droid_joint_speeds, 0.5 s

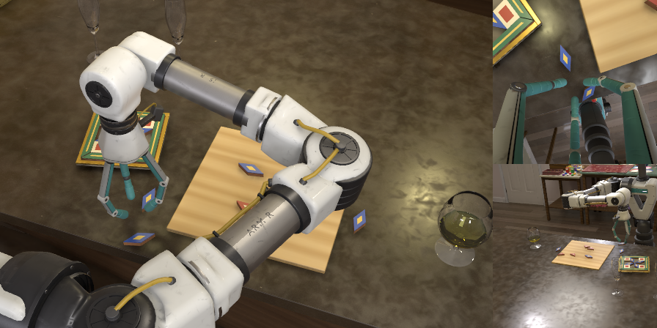R joints 102 26 -80 112 -86 99 42, 426 8 876, 1 1 -100, -71 -70 -1, 36, tips 0 -24 199, 21 12 199, -21 12 200. Torso joints 212. Base. Camera -239 -502 1820, 64 28 -72, 40 -92 0

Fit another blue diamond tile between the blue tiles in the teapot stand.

[-0.06, 0.09, -0.02, 0.18, -0.04, -0.04, 0.12, 0.79, 0.000, 0.000, 0.000, 0.000, 0.000, 0.000, 0.000, 0.000, 0.000, 0.000, 0.000, 0.000, 0.000]
